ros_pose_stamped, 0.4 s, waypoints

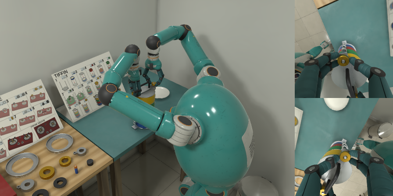R 342 -143 1107, -1 -1 -100, -99 -16 1, 23, tips 0 -19 145, 12 22 146, -12 20 147. L 395 -15 1099, -2 1 -100, 75 -66 -2, 23, tips 0 22 144, 12 -20 145, -12 -18 146. Base. Camera -191 1120 1945, 34 -75 -57, -91 -41 0
right_pose: {position: {x: 0.3421, y: -0.1432, z: 1.1073}, orientation: {x: 0.760, y: -0.649, z: 0.000, w: 0.009}}
right_gripper: {position: 0.0230}
right_thumb: {thumb_x: 0.0000, thumb_y: -0.0191, thumb_z: 0.1450}
right_index: {index_x: 0.0115, index_y: 0.0218, index_z: 0.1461}
right_middle: {middle_x: -0.0115, middle_y: 0.0203, middle_z: 0.1467}
left_pose: {position: {x: 0.3951, y: -0.0149, z: 1.0992}, orientation: {x: -0.911, y: -0.413, z: 0.007, w: 0.009}}
left_gripper: {position: 0.0234}
left_thumb: {thumb_x: 0.0000, thumb_y: 0.0217, thumb_z: 0.1441}
left_index: {index_x: 0.0115, index_y: -0.0196, index_z: 0.1454}
left_middle: {middle_x: -0.0115, middle_y: -0.0180, middle_z: 0.1462}
base: {forward: 0.0000, left: 0.0000, turn_left: 0.000}

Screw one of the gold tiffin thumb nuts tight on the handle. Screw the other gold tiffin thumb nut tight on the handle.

right_pose: {position: {x: 0.3317, y: -0.1504, z: 1.1479}, orientation: {x: 0.761, y: -0.649, z: 0.001, w: 0.009}}
right_gripper: {position: 0.0340}
right_thumb: {thumb_x: 0.0000, thumb_y: -0.0249, thumb_z: 0.1451}
right_index: {index_x: 0.0115, index_y: 0.0245, index_z: 0.1462}
right_middle: {middle_x: -0.0115, middle_y: 0.0251, middle_z: 0.1465}
left_pose: {position: {x: 0.3865, y: -0.0059, z: 1.1395}, orientation: {x: -0.911, y: -0.412, z: 0.007, w: 0.008}}
left_gripper: {position: 0.0258}
left_thumb: {thumb_x: 0.0000, thumb_y: 0.0217, thumb_z: 0.1436}
left_index: {index_x: 0.0115, index_y: -0.0224, index_z: 0.1453}
left_middle: {middle_x: -0.0115, middle_y: -0.0199, middle_z: 0.1453}
base: {forward: 0.0001, left: -0.0001, turn_left: 0.000}
